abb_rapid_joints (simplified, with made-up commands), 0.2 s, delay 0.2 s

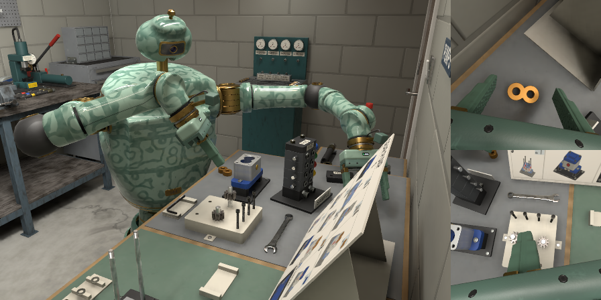R joints 112 30 -74 112 112 -89 -124, 516 -5 175, 34 47 -82, 82 -58 0, 0. L joints 111 63 -98 88 -101 59 -18, 665 354 57, 54 -28 -79, -45 -89 1, 85. Torso joints 204. Base. Camera 1229 -371 506, -82 44 -35, 48 88 0
T_ROB_R: MoveAbsJ [111.7,30.4,-74.1,112.1,112.0,-88.7,-124.3], v10, fine, tool0;
T_ROB_R: g_MoveTo 0.0;
T_ROB_L: MoveAbsJ [110.8,62.7,-97.9,87.8,-101.1,58.8,-18.2], v10, fine, tool0;
T_ROB_L: g_MoveTo 84.9;
Set_torso [204.2];
Set_base [0.0,0.0,0.0];

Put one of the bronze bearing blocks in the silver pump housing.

T_ROB_L: MoveAbsJ [110.5,62.7,-98.0,87.9,-101.4,58.5,-17.9], v10, fine, tool0;
T_ROB_L: g_MoveTo 74.9;
Set_base [0.1,0.0,0.0];
